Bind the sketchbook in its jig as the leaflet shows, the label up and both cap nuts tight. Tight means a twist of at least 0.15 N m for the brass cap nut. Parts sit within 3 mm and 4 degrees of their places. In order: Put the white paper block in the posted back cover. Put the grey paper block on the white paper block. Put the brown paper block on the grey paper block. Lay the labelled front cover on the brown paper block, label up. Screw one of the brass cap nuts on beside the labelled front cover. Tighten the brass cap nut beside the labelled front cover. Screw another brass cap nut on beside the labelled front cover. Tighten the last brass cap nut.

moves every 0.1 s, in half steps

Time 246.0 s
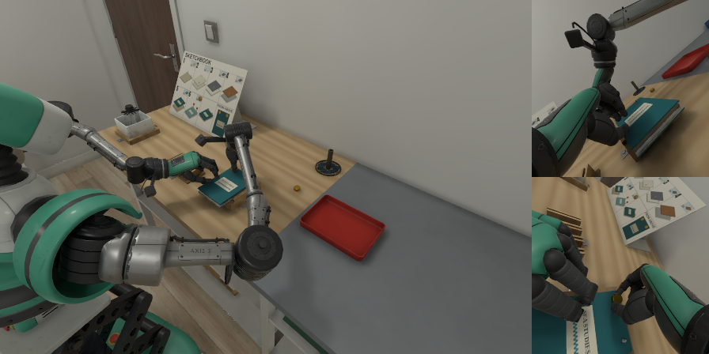C539 R469643441499600502481498598006t517531624i516562625m507544567r490540560l479540554e492622338 L454643423561576523429565474012t515466623i524439625m506440625r490460566l478461560e335603449

R502500502500534500500t506533485m500500497r500501497l500501498 L502520502
R498500502500560500500
R498500502500574500500t502532485m500501498l500501498
R498500502500576500500t502532485m500501498r499501499
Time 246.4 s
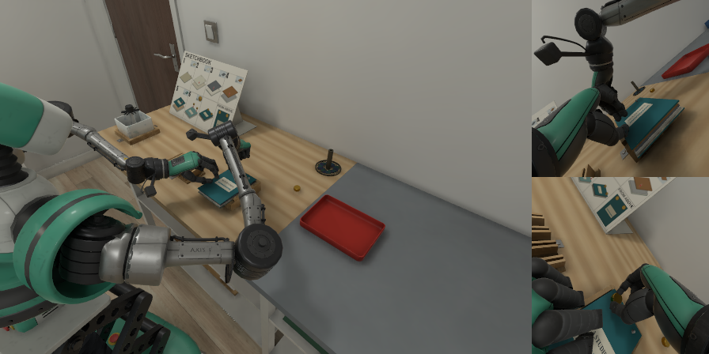C539 R469643440500600502524498597006t518532624i515562625m507544564r490541557l478541552e492622339 L454643423561576523429565474012t515466623i524439625m506440625r490460566l478461560e335603449

R498500504500576498500 Lt498526503
R498500504500576498500
R500500504500576500500t503532485r500501499
R500500504500576500500
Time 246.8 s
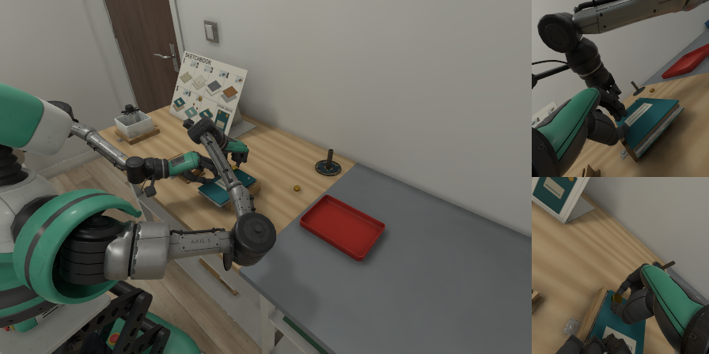C539 R469643440501600502572498570007t517531623i515562625m507545563r490542556l478541551e489624349 L454643423561576523429565474012t515466624i524439625m506440625r490460566l478461560e336603449

R500500504500576498500e470500569
R499500506498570498500e474488563
R500498504498542500500
Lt499525502
